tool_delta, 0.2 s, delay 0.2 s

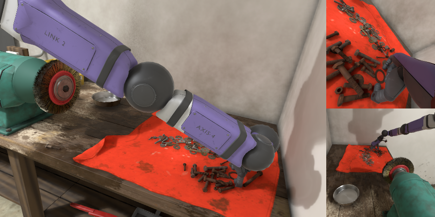R 267 467 553, 7 100 -2, 14 1 99, 24, tips 16 18 106, 16 78 105, 6 36 87, -9 31 78, -19 32 70. Base. Camera 467, 3 41 91, 100 -8 0

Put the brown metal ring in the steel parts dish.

R500500502500500500499t500500500i500500500m500500500r500500499l500500500 B500500500
